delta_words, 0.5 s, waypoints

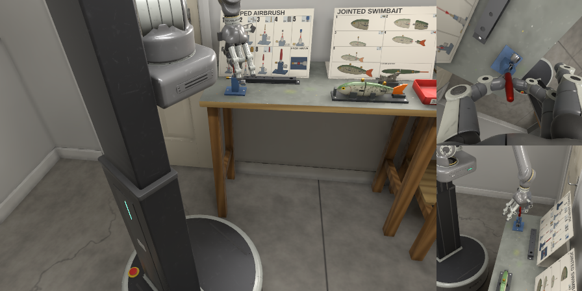R 34 535 1207, 2 100 -7, 40 -8 -91, 10, tips 0 -19 157, 30 99 175, 0 14 159, -30 95 176. Base. Camera 1471, -4 62 79, 100 7 0

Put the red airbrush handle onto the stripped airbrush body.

R left 1 near 1 cw 59 close 10t500507497i500500500m500488494r500500500 B501500500
